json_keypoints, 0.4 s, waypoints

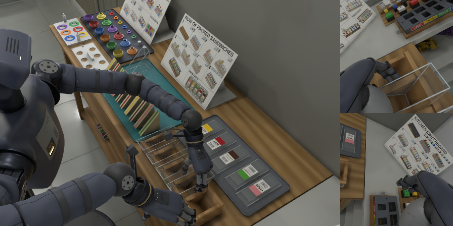R 492 -275 302, 0 0 -100, 100 0 0, 96, tips 15 -12 123, 21 106 124, 4 106 125, -13 107 122, -28 104 102. L 577 -24 93, -21 -12 -97, -51 86 0, 64, tips 15 -7 124, 24 -86 125, 6 -86 126, -10 -42 58, -22 -41 52. Base. Camera 492 -704 1111, 1 71 -71, 100 -1 0
{"right": {"points": [492.4, -274.9, 422.5, 434.3, -274.9, 302.5, 550.3, -274.9, 302.4], "thumb": [14.9, -12.0, 123.1], "index": [21.1, 105.6, 124.2], "middle": [3.9, 106.3, 125.3], "ring": [-12.5, 106.7, 121.6], "little": [-28.1, 104.4, 102.2]}, "left": {"points": [601.5, -10.0, 209.6, 555.4, 12.1, 93.2, 598.2, -60.2, 92.9], "thumb": [14.9, -7.0, 124.3], "index": [23.9, -85.9, 125.4], "middle": [6.4, -86.2, 125.5], "ring": [-9.7, -41.5, 57.5], "little": [-22.3, -41.4, 52.3]}, "base": [0.0, 0.0, 0.000]}

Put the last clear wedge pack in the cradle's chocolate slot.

{"right": {"points": [492.3, -274.7, 422.5, 434.3, -274.7, 302.5, 550.3, -274.7, 302.5]}, "left": {"points": [593.6, 5.9, 237.7, 547.4, 32.4, 120.8, 594.3, -46.7, 120.5], "thumb": [14.9, -3.0, 124.3], "index": [23.9, -89.9, 125.4], "middle": [6.4, -90.2, 125.5], "ring": [-9.7, -41.7, 59.9], "little": [-21.4, -40.4, 55.8]}}
